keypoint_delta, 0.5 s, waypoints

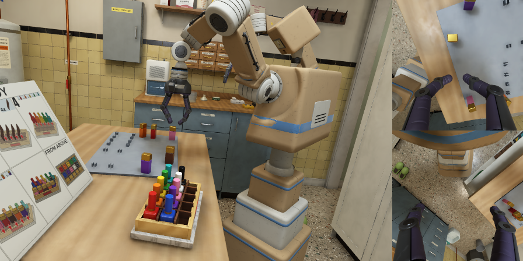R 190 83 1222, 0 100 0, -68 0 -73, 126, tips 0 -74 146, 0 74 147. L -51 222 887, 0 100 -2, -99 1 17, 20, tips 0 18 146, 0 -18 147. Base. Camera 1223, 3 27 96, 99 -10 0

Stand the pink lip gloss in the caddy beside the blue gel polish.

R500500500500500499500500499 L485537673495499489504499519t500500500i500500500 B500500500
